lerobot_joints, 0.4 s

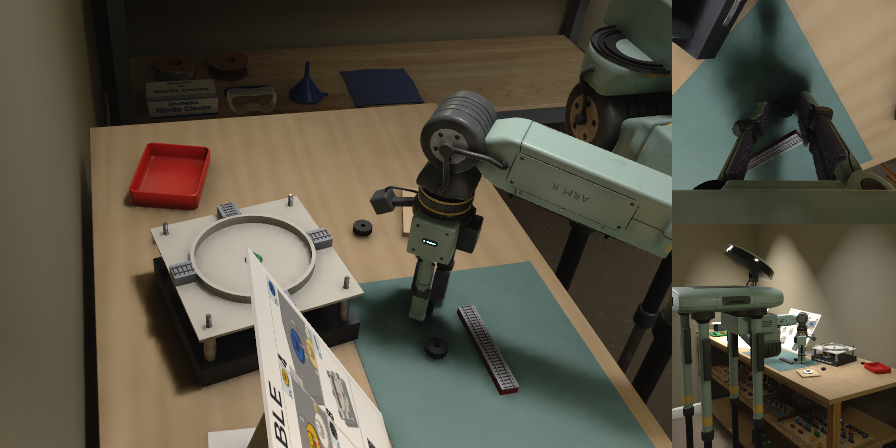R joints -91 97 76 129 76 96 -3, 550 156 32, 0 0 -100, -60 -80 0, 38. Torso joints 579. Base. Camera 883 787 703, -24 -74 -63, -97 25 7
{"j1.pos": -91.2, "j2.pos": 96.6, "j3.pos": 75.7, "j4.pos": 129.3, "j5.pos": 75.8, "j6.pos": 96.5, "j7.pos": -2.8, "grip.pos": 32, "t1.pos": 578.8, "forward.pos": 0.0, "left.pos": 0.0, "turn_left.pos": 0.0}

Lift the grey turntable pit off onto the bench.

{"j1.pos": -85.3, "j2.pos": 106.2, "j3.pos": 71.3, "j4.pos": 116.6, "j5.pos": 67.1, "j6.pos": 98.4, "j7.pos": 0.6, "grip.pos": 20, "t1.pos": 578.0, "forward.pos": -0.1, "left.pos": 0.1, "turn_left.pos": 0.0}
